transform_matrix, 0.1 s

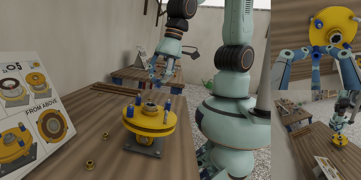R 266 238 1023, 13 10 -99, 60 79 16, 17, tips 0 -16 146, 15 9 145, -15 8 146. Base. Camera 230 812 1145, 20 -94 -28, -97 -24 11
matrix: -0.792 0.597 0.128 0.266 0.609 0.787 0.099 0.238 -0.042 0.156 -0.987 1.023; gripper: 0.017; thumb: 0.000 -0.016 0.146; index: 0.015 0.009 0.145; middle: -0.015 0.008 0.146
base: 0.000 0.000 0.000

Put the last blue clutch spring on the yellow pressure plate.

matrix: -0.897 0.441 0.041 0.246 0.443 0.894 0.068 0.298 -0.007 0.079 -0.997 1.031; gripper: 0.002; thumb: 0.000 -0.008 0.143; index: 0.005 0.004 0.141; middle: -0.005 0.002 0.141
